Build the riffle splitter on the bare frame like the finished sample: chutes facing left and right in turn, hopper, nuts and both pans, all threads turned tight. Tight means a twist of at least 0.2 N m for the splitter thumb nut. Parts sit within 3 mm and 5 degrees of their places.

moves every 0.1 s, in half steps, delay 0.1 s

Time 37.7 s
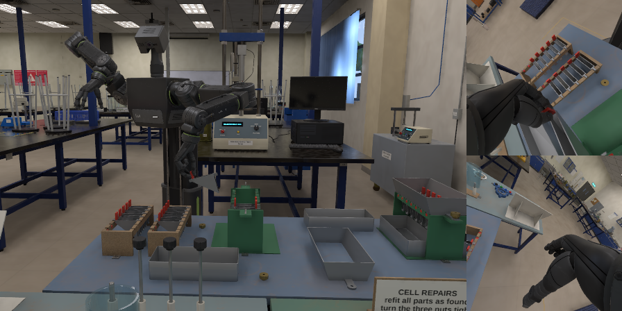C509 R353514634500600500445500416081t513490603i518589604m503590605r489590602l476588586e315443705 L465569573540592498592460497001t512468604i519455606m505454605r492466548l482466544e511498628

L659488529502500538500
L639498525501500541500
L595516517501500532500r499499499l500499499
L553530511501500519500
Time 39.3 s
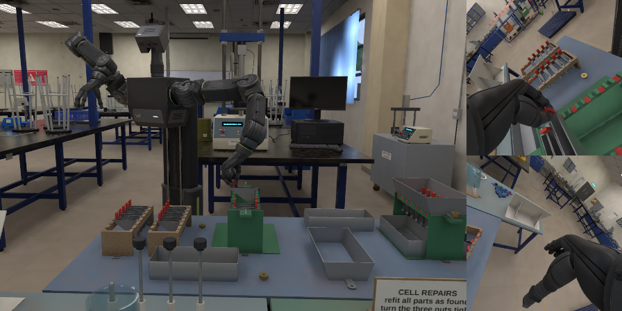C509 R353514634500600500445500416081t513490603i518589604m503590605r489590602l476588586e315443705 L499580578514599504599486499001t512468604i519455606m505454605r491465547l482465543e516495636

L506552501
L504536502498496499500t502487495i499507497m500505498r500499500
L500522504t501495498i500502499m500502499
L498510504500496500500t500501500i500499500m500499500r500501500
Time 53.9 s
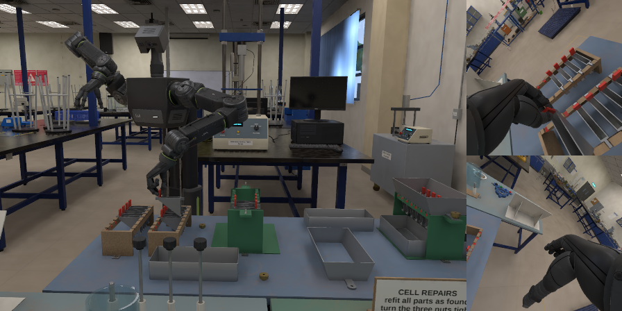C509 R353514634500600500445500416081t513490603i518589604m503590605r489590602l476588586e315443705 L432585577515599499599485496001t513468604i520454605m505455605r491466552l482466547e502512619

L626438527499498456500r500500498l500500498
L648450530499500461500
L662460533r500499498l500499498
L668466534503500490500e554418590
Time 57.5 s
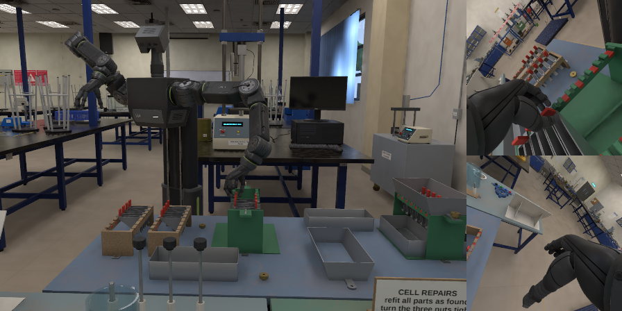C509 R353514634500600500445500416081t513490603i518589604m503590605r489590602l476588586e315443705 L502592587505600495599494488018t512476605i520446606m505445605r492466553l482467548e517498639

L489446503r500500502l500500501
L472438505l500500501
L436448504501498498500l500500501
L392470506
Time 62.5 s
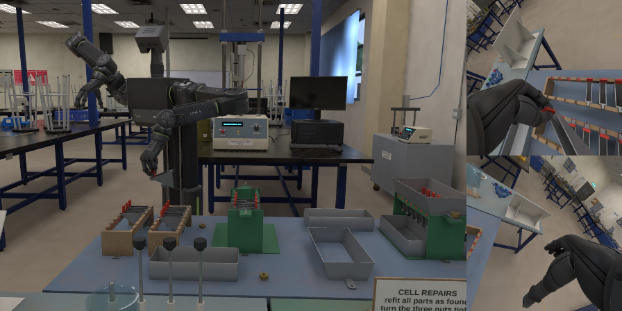C509 R353514634500600500445500416081t513490603i518589604m503590605r489590602l476588586e315443705 L429570582513596524562473574001t512467604i520454606m505453605r492465548l482466543e502506618

L666476499504386488500
L668478504502386488500e560456587
L670480510499386488500e549460586
L671482515498386487500e541468584
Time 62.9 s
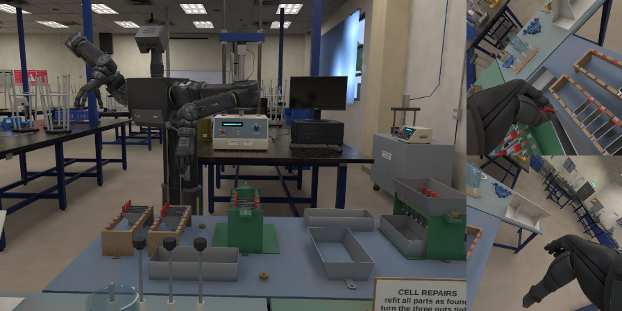C509 R353514634500600500445500416081t513490603i518589604m503590605r489590602l476588586e315443705 L456566581500595531501469595001t512467604i520454606m505453605r491465547l482465543e514498633

L672486522495386488500e533464582
L671490528493386487500e525450575
L668490534491388488500e511434560
L666490537489390487500e501426548
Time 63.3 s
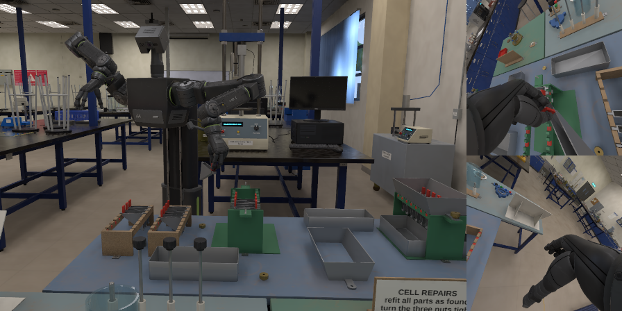C509 R353514634500600500445500416081t513490603i518589604m503590605r489590602l476588586e315444705 L484564584486596524441473576001t512467604i520454606m505453605r491465547l482465543e521491647

L666492542489392487500e493426537
L661496543488396484500e495444531
L637508540489412487500
L606522535491430488500
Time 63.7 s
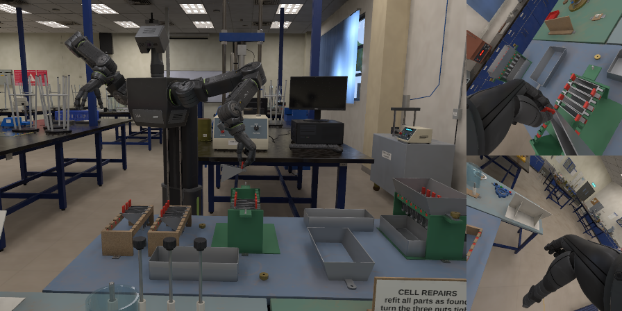C509 R353514634500600500445500416081t513490603i518589604m503590605r489590602l476588586e315443705 L512563590483598508406482528001t512467604i520454606m505453605r491465547l482465543e521479655

L566538524493456492500
L534544514
L511534506
hold
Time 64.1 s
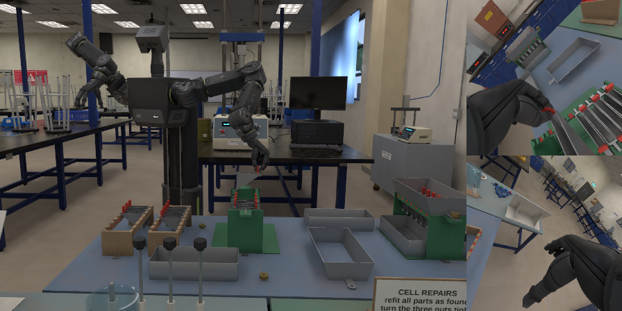C509 R353514634500600500445500416081t513490603i518589604m503590605r489590602l476588586e315443705 L523570594486599500401486504001t512467604i520454606m505453605r491465547l482465543e520479655

hold
hold
hold
L500498504
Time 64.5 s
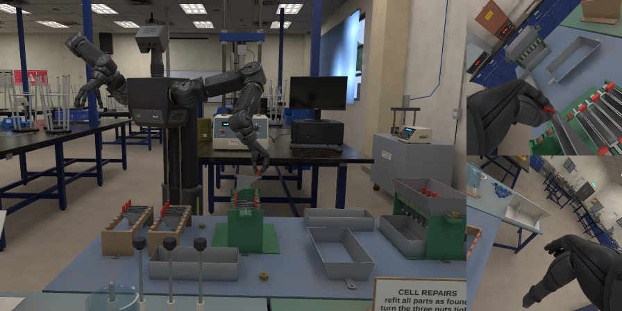C509 R353514634500600500445500416081t513490603i518589604m503590605r489590602l476588586e315443705 L523571594486599500401486504001t512467604i520454606m505453605r491465547l482465543e520480654

hold
hold
hold
L500498504
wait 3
L497518501506498494500
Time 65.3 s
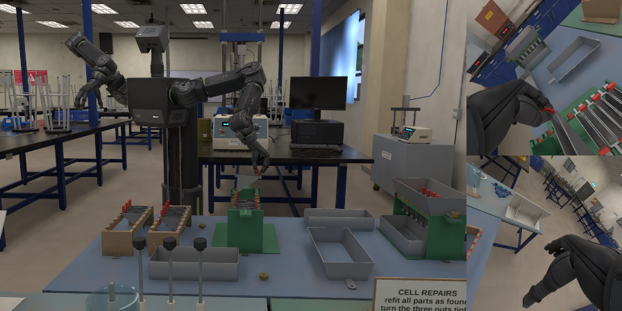C509 R353514634500600500445500416081t513490603i518589604m503590605r489590602l476588586e315443705 L523571594486599500401486504001t512467604i520454606m505453605r491465547l482465543e520480654

L495538497508496489500
L490566490508492489500
L485580485507490492500
L486580488505494496500
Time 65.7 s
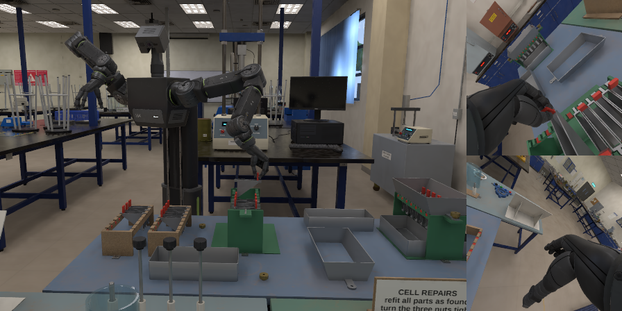C509 R353514634500600500445500416081t513490603i518589604m503590605r489590602l476588586e315443705 L523577593491600503400491501001t512467604i520454606m505453605r491465547l482465543e520483648

L488568496501500498500
L493550501
L495536504498504499500t501487495i499507497m500505497r500499500
L498522504t500496499i500503499m500502499r500499500
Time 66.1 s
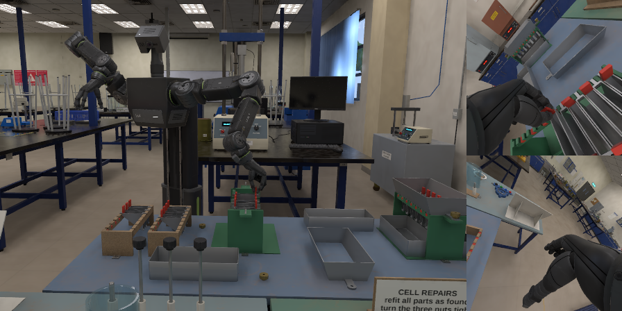C509 R353514634500600500445500416081t513490603i518589604m503590605r489590602l476588586e315443705 L521590591492600505400493499001t512467604i520454606m505453605r491465547l482465543e517491640

L499512502500504500500t500501500i500499500m500499500r500501500
L499504502t500501500i499498500m500499500r500501500
Lt500501500i500498500m500498500
Lt500502500i500497500m500497500
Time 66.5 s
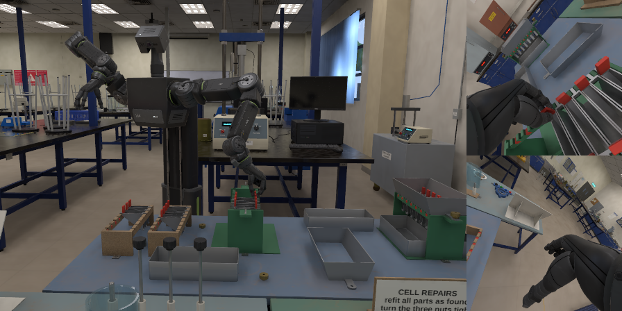C509 R353514634500600500445500416081t513490603i518589604m503590605r489590602l476588586e315443705 L521593591493600505400493501004t512470605i520453606m506452605r492465547l482465543e517492638

Lt500505500i500494500m500494500r500500501l500501501
Lt501506500i500493500r500501503
Li500496499r500501506l500502504
hold
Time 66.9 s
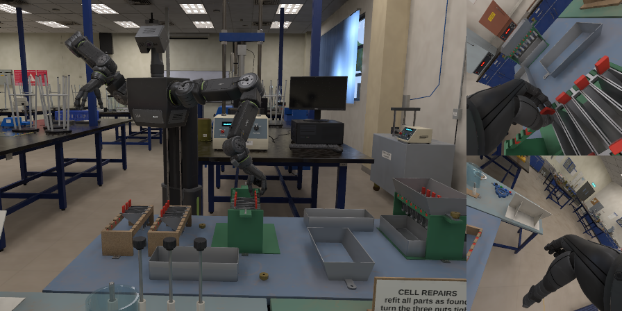C509 R353514634500600500445500416081t513490603i518589604m503590605r489590602l476588586e315443705 L521593591493600505400493501014t512474605i520447606m506447605r492465548l482466543e517492638

hold
L498478504r500500502l501501502
L496456503500502500500r500500502l501501502
L489436499500508500500
